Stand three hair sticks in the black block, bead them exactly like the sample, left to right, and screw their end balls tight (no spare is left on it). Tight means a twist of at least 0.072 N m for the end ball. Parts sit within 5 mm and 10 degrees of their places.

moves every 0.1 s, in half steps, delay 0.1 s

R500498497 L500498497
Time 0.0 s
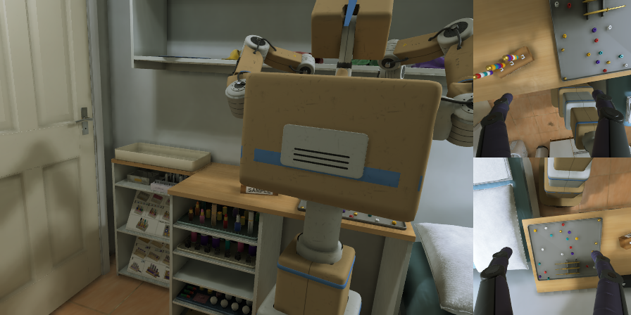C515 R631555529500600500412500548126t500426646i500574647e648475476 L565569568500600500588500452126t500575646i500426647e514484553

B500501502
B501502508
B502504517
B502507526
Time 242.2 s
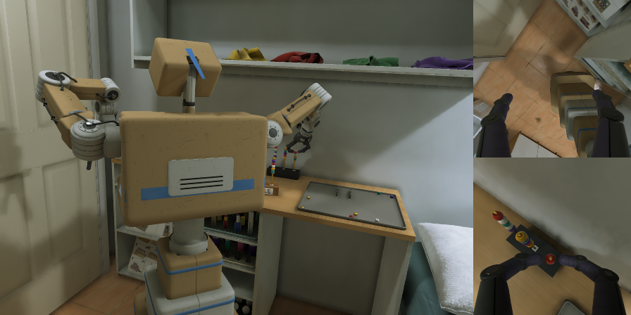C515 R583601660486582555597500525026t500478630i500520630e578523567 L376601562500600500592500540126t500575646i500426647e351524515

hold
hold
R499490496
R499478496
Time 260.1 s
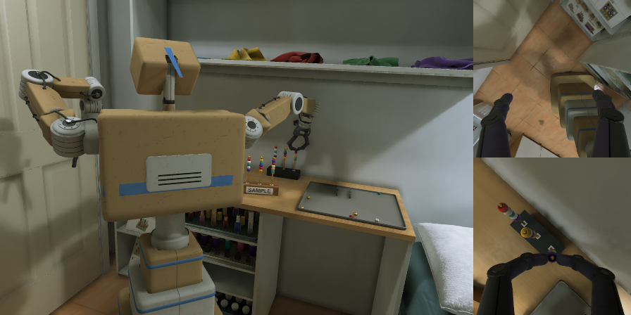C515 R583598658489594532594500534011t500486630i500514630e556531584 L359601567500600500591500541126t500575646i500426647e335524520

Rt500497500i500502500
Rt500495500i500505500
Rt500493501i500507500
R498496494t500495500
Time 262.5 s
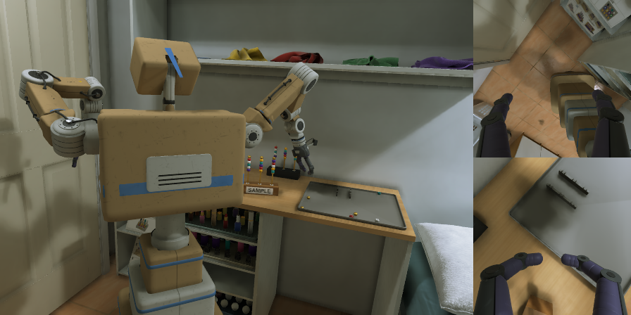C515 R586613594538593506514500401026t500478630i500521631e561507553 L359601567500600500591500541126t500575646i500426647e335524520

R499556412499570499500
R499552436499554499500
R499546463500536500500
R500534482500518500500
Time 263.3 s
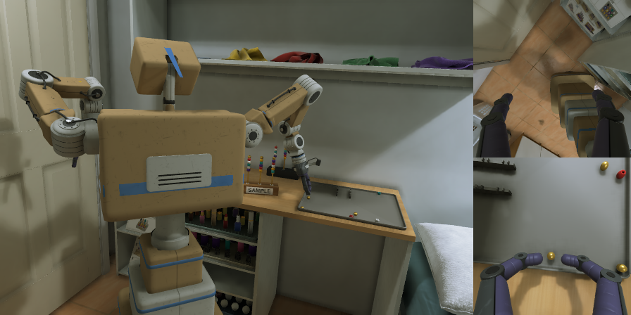C515 R586627580537592489472500404026t500478630i500521631e566516559 L359601567500600500591500541126t500575646i500426647e335524520

hold
hold
R500498500
hold
hold
R500496497
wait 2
R499502499
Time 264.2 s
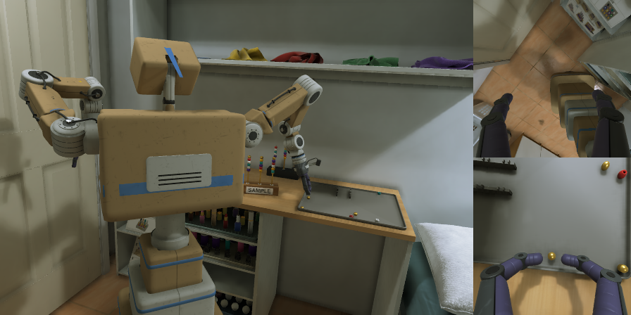C515 R587628580537592489472500404026t500478630i500521631e566516559 L359601567500600500591500541126t500575646i500426647e335524520

R499510499
R500516497
R500518497
R500518497
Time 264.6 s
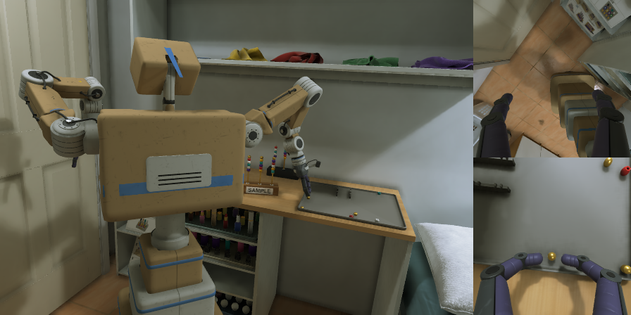C515 R587631580537592489472500404026t500478630i500521631e567519561 L359601567500600500591500541126t500575646i500426647e335524520

R499514499
R499508499
R500504497
R500500497
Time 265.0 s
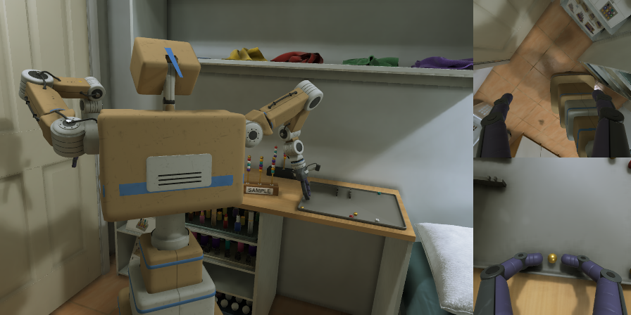C515 R586634580537592489472500404026t500478630i500521631e568522562 L359601567500600500591500541126t500575646i500426647e335524520

hold
Rt500506500i500495500
hold
Ri500495500
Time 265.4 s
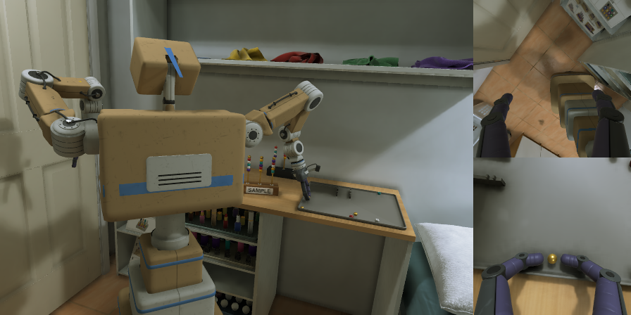C515 R587634580537592489472500404019t500483630i500518631e568522562 L359601567500600500591500541126t500575646i500426647e335524520

Rt500502500i500495499
Rt500502501i500495500
Rt500502500i500495500
Rt500503500i500498500
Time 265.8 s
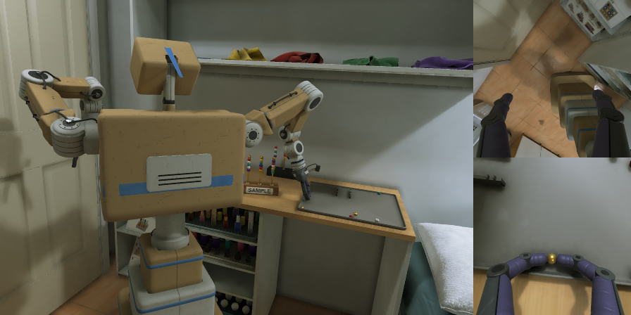C515 R587634580537592489472500404012t500485630i500513631e568522562 L359601567500600500591500541126t500575646i500426647e335524520

Rt500500499i500498499
Rt500502498i500495497
Rt500504497i500492495
hold
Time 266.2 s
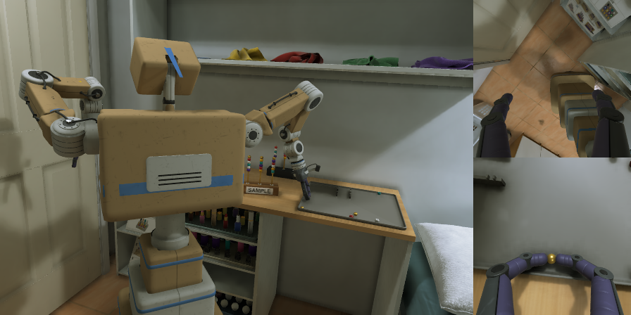C515 R587634580537592489472500404010t500485630i500512630e568522562 L359601567500600500591500541126t500575646i500426647e335524520

Rt500505498i500492497
Ri500493497
hold
hold
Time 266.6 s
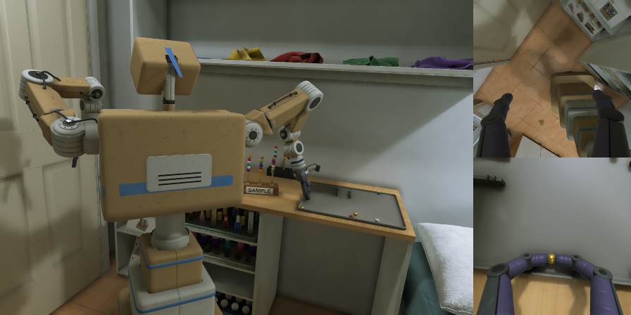C515 R587634580537592489472500404009t500486630i500511630e568522562 L359601567500600500591500541126t500575646i500426647e335524520

R500494497
R500490497
R499486499
R497480497
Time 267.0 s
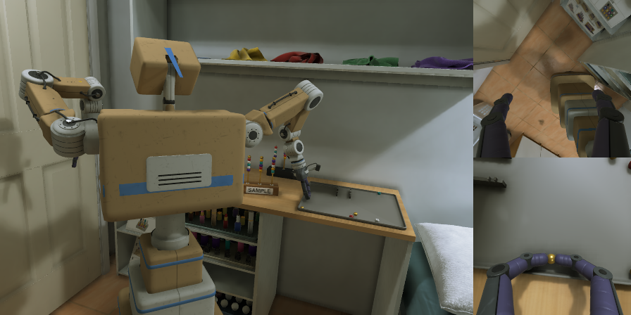C515 R587633580537592489472500404009t500486630i500511630e568521561 L359601567500600500591500541126t500575646i500426647e335524520

R499474499
R498464504500496500500
R490452525500480500500
R481440551500462500500
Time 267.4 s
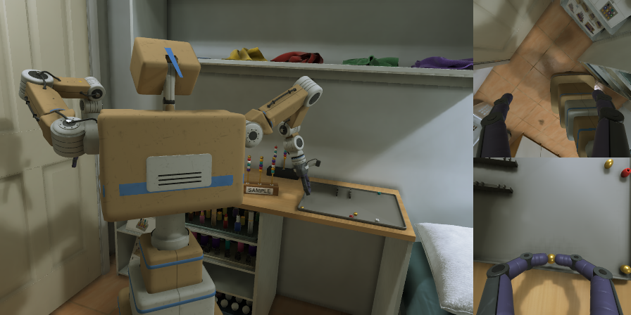C515 R586626583538592491477500403009t500486630i500511630e566515559 L359601567500600500591500541126t500575646i500426647e335524520

R473440572500446500500
R471446582500440500500
R471448588500436500500
R471448588500436500500
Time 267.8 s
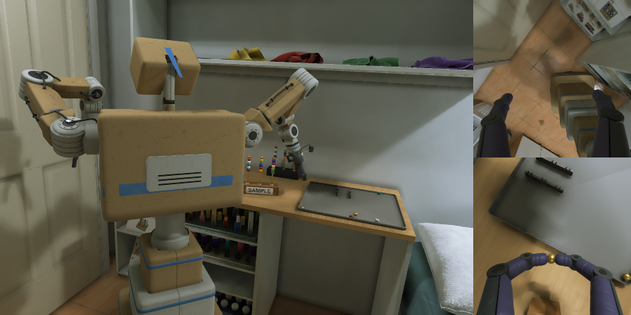C515 R580615600538592507519499402009t500486630i500511630e561509559 L359601567500600500591500541126t500575646i500426647e335524521

R469446589503436500500
R469446589503436500500
R470448586500436500500e499500501
R471446588500436500500e501504507
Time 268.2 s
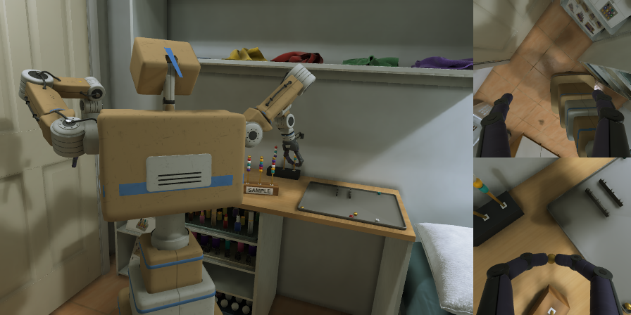C515 R574604619531592523561499421009t500486630i500511630e559507559 L359601567500600500591500541126t500575646i500426647e335524520

R469446589503440500500
R471448588503446500500t500504498i500494497
R468448587500444500500t500503498
R471452585500440500500t500503499i500495498
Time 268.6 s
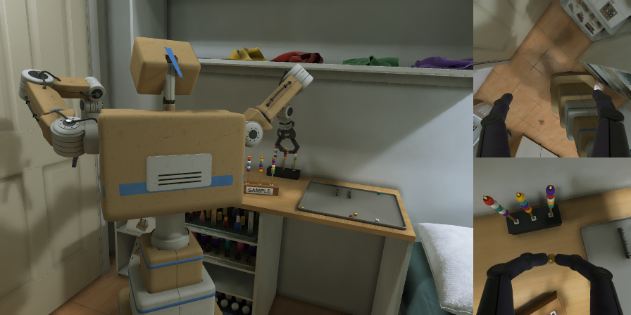C515 R567594639519592534588500452009t500486630i500511630e556507563 L359601567500600500591500541126t500575646i500426647e335524520

R474464574503432500500i500494497
R478478565503428500500t500504498
R476486569503436500500i500493496
R473488575501452501500i500492496
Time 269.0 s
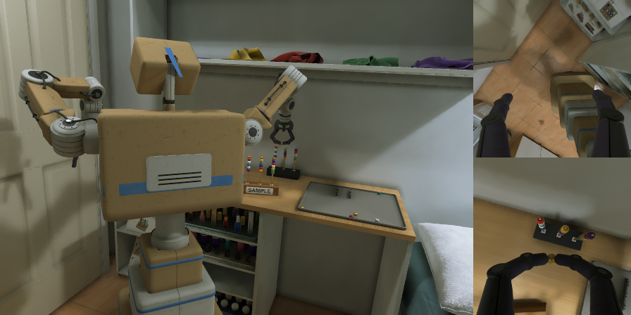C515 R561589655501592539600500499009t500486630i500511631e552509571 L359601567500600500591500541126t500575646i500426647e335524520

R477490561501470501500t500505497
R485494537503484500500
R493498517503492500500
R498502504
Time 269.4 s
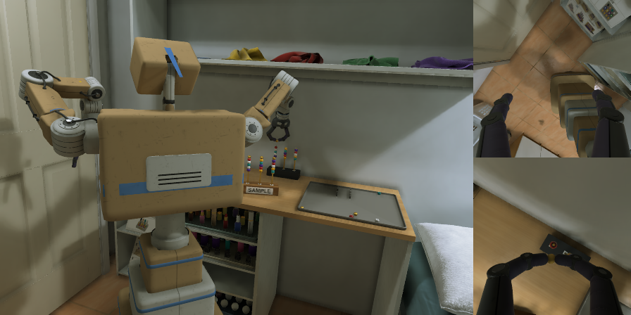C515 R558588665494592538599500515009t500486630i500511631e548513579 L359601567500600500591500541126t500575646i500426647e335524520

R499504499
R500502497
R500500497
hold
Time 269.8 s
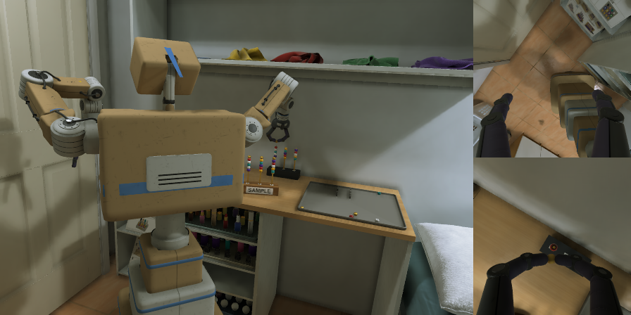C515 R558589665494592539599500515009t500486630i500511631e548514580 L359601567500600500591500541126t500575646i500426647e335524520

R499498496
hold
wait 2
Rt500505498i500491495
hold
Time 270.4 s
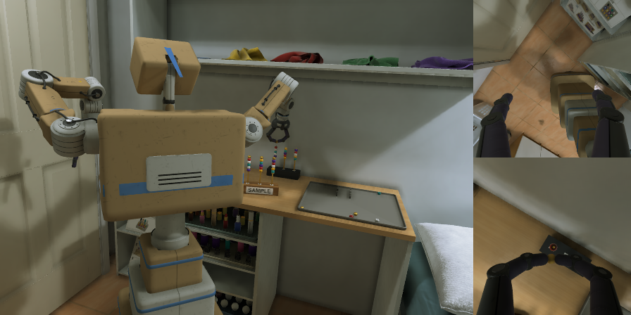C515 R558590665494592539599500514009t500486630i500511631e548514580 L359601567500600500591500541126t500575646i500426647e335524520

R498494494
hold
hold
hold
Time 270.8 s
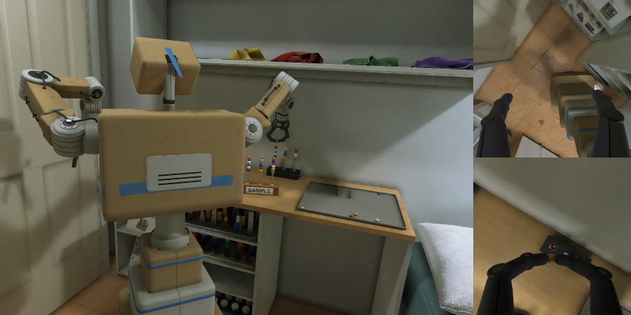C515 R558589665494592539599500514009t500486630i500511631e548514579 L359601567500600500591500541126t500575646i500426647e335524520

R500498503
R500500508
R501502513
R501504516
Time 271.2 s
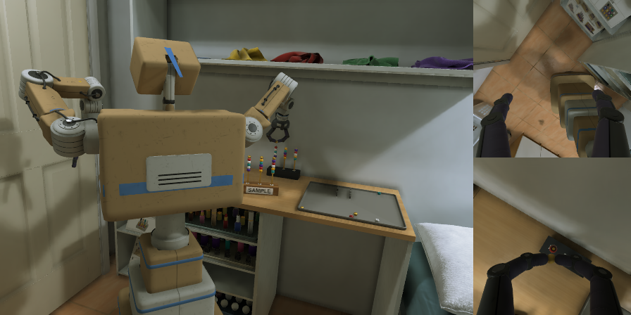C515 R558590667494592538599500514009t500486630i500511631e547516581 L359601567500600500591500541126t500575646i500426647e335524520

R501506513
R501508507
R500508500
R499510499
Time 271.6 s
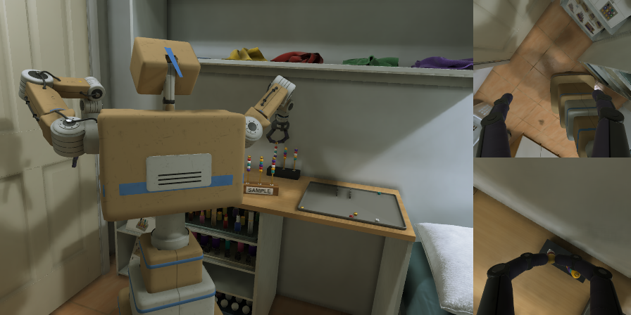C515 R558593669494592538599500514009t500486630i500511631e546518584 L359601567500600500591500541126t500575646i500426647e335524520

R497512497
R499510496
R499506496
hold
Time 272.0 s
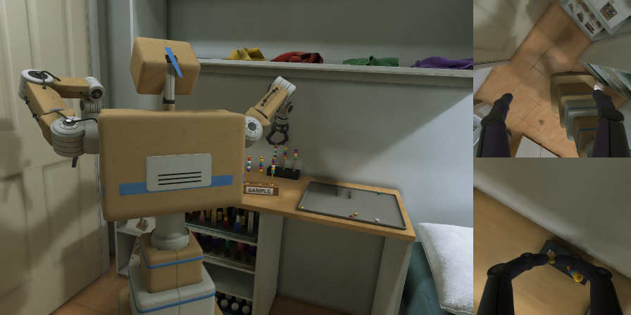C515 R558594669494592539599500515009t500486630i500511631e547519584 L359601567500600500591500541126t500575646i500426647e335524520

hold
R502504496500500500500
hold
hold
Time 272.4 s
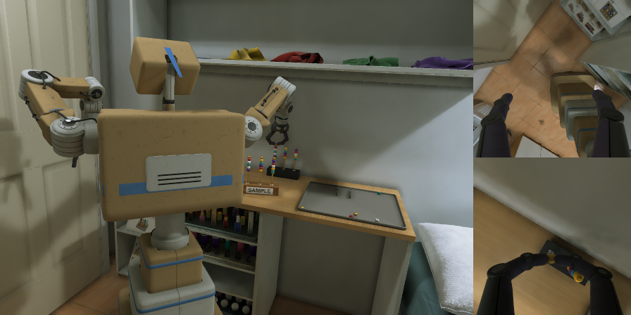C515 R558595670494592539599500515009t500486630i500512631e547519584 L359601567500600500591500541126t500575646i500426647e335524521

hold
Rt500502499i500495497
Rt500499500i500499500
Rt500498500i500502500
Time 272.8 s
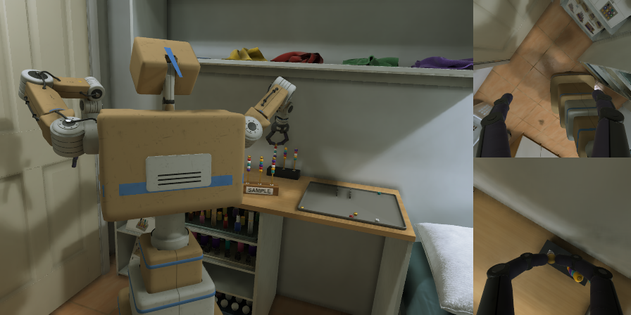C515 R558595670494592539599500515009t500486629i500511630e547519584 L359601567500600500591500541126t500575646i500426647e335524521

Rt500496500i500505500
Rt500491502i500510500
Rt500491502i500509500
Rt500496500i500506500
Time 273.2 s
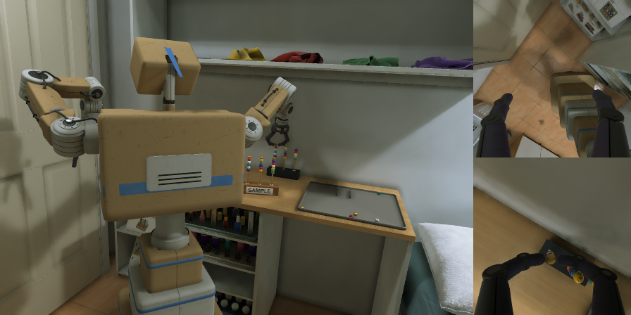C515 R558596669494592539599500515025t500478631i500519631e547519584 L359601567500600500591500541126t500575646i500426647e335524520

Rt500501499i500502500
hold
Rt500501500
R499488496
R499472496
